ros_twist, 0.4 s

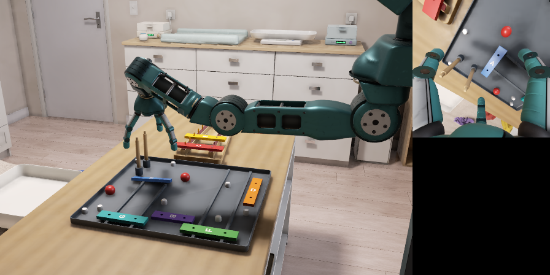R 678 -104 911, 0 -9 -100, -13 99 -9, 148, tips 0 -83 153, 72 41 152, -71 41 153. Base. Camera 207 997 1366, 25 -90 -35, -96 -27 0

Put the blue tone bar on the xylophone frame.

twist: {linear: {x: 0.000, y: 0.003, z: -0.150}, angular: {x: 0.00, y: 0.00, z: 0.00}}
gripper: {position: 0.148}
thumb: {thumb_x: 0.000, thumb_y: 0.000, thumb_z: 0.000}
index: {index_x: 0.000, index_y: 0.000, index_z: 0.000}
middle: {middle_x: 0.000, middle_y: 0.000, middle_z: 0.000}
cmd_vel: {linear: {x: 0.000, y: 0.000}, angular: {z: 0.000}}
